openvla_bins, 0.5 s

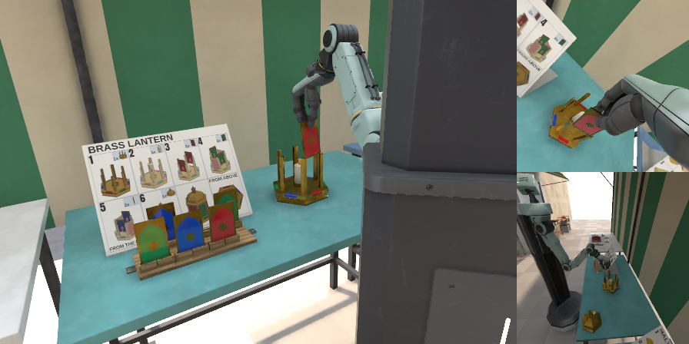R 154 -154 1002, 14 89 43, -55 -29 78, 0, tips 20 47 148, 31 65 150, 8 65 149, -13 51 67. Base. Camera 1240, -6 -94 -33

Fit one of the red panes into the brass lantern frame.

132 134 133 124 126 135 0 128 128 128 128 128 128 128 128 128 128 128 128 128 128 128
